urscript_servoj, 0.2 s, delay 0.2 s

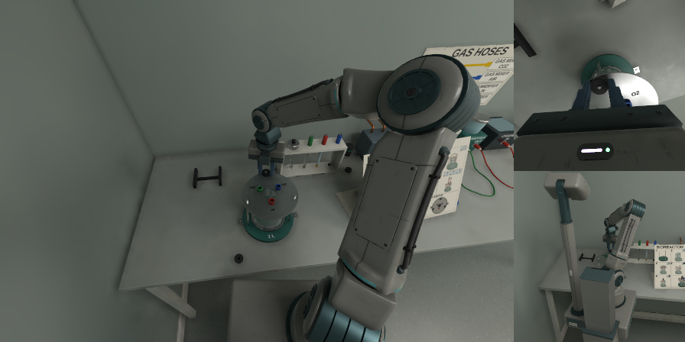R joints 29 33 58 111 -36 55 -122, 499 121 182, 0 -1 -100, -20 -98 1, 29. Torso joints 574. Base. Camera 3 151 734, 67 0 -74, 1 -100 0
servoj([0.5098, 0.5834, 1.0204, 1.9455, -0.6207, 0.9674, -2.1290])
rq_move(189)
set_torso([0.574])
set_base([0.000, 0.000, 0.0000])

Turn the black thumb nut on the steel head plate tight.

servoj([0.3570, 0.4807, 0.7931, 1.9452, -0.4507, 0.8992, -1.3615])
rq_move(207)
set_base([0.000, 0.000, -0.0004])
